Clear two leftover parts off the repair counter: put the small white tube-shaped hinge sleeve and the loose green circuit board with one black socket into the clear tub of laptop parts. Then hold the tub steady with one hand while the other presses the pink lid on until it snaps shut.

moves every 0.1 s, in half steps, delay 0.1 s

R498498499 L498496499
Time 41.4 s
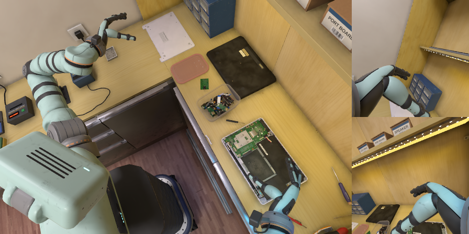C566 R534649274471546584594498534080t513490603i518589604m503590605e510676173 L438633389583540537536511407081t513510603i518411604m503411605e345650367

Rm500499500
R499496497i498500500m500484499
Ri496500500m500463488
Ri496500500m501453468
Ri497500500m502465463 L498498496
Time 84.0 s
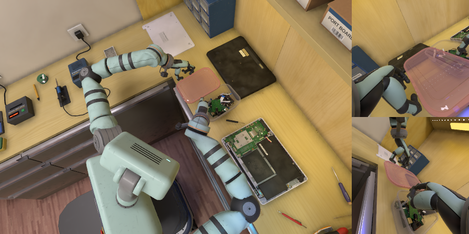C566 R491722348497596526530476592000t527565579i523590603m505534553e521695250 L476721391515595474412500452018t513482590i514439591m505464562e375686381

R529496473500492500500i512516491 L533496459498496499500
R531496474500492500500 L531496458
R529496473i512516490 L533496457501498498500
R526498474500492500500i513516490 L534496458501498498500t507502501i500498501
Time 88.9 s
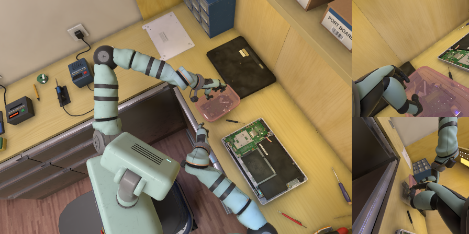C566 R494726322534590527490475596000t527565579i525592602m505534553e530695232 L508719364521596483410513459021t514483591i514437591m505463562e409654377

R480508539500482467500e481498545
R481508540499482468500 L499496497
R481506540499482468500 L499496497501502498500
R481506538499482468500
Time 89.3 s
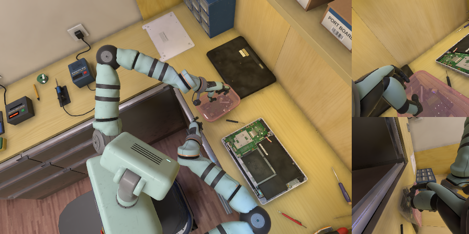C566 R490728332551580531471482594000t527565579i525592602m505534553e526693243 L511719361523596484409515460021t514483591i514437591m505463562e412653376

R481508538497482467500 L499496497500500500500
R481508538499482468500
R483508534499484471500
R487506527499488476500
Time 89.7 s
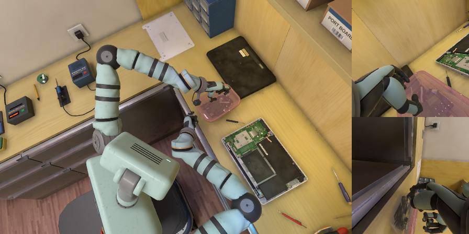C566 R486730341565566538455493589000t527565579i525592602m505534553e520692252 L511719361523596484409515461021t514483591i514437591m505463562e412653376

R491502518499490483500
R493500507501494491500
hold
R499496497500500500500
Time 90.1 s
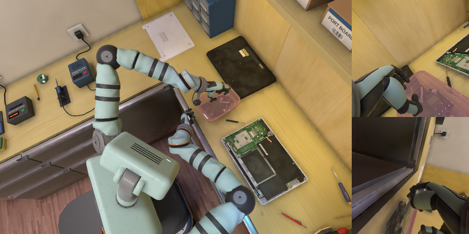C566 R485731346570558542449500586000t527565579i525592602m505534553e517691256 L511719361523596484409515461021t514483591i514437591m505463562e412653376

hold
hold
hold
Rt501493508i499503498m500500504
Rt498465526i497509495m500507524
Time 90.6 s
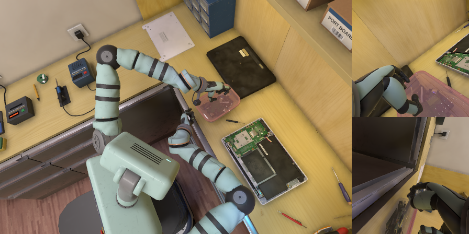C566 R485731346570557542448500586000t527565579i524592602m505534554e517691256 L511719361523596484409515461021t514483591i514437591m505463562e412653376

Rt496431524i495514491m499533542
Rt487417503i495514490m499563535
Rt488438489m499570512
Rt491464483i498505496
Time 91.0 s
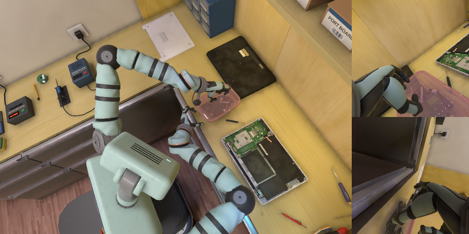C566 R485731346570557542448500586080t520492604i519607592m503577599e517691256 L511719361523596484409515461021t514483591i514437591m505463562e412653376

hold
hold
Rt500498498
Rm500501499
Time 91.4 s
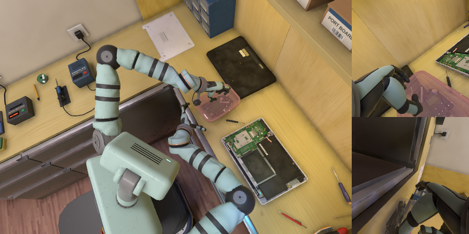C566 R485731346570557542448500586080t514469591i518610590m503610592e517691256 L511719361523596484409515461021t514483591i514437591m505463562e412653376

R500498500t498500499 L497498498t500497500i500503500
R511508505500498500500t499500499 L494508494500498500500t500495500i500505500
R524518511 L493516493
R532520513e506506494 L494512494500498500500i500505500
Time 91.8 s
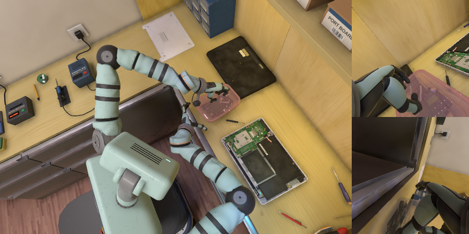C566 R486733347570557543448500585080t513469589i518610590m503611591e517692256 L510721361523596484410515460016t514480591i514441591m505463562e412653376

R529518514500498500500 Li500505500
R525510513 Lt501498500i501505500
R521504509 Lt501498500i501505500
R517502506 Lt501497500i501505500
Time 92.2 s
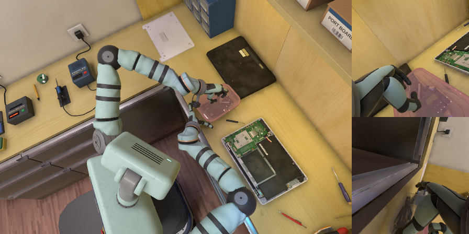C566 R493737351569557543447500585080t513469589i518610590m503611591e518693255 L510722361523596484410515459010t514477591i515446591m505463562e412654376

R516500508 Lt500497500i500505500
R508498505 Lt500497500i500505500
Lt500497499i501505500
Lt500497500i501505500
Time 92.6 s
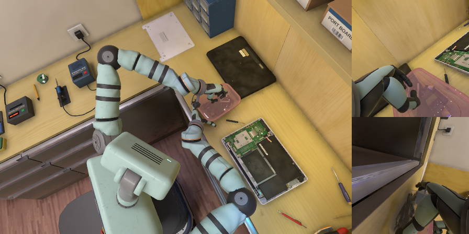C566 R496737352570557543447500585080t513469589i518610590m503611591e518693255 L510722361523596484410515459005t515475591i515452592m505463562e412654376

R499496497 Lt500497500i501505500
Lt500496500i500503500
Ri500496503m500497502 Lt500495500
Ri500494504m500495504 Lt500495500
